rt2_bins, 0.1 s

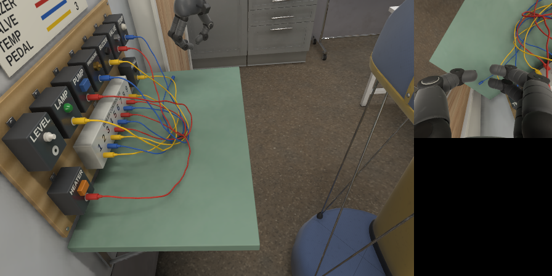R 658 -372 1025, 7 -7 -99, 77 64 1, 21, tips 0 -22 159, 15 21 160, -15 21 160. Base. Camera 534 523 1410, 10 -73 -67, -99 -4 -9

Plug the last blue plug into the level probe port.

0 126 117 120 127 128 114 220 128 128 128 128 128 128 128 128 128 128 128 128
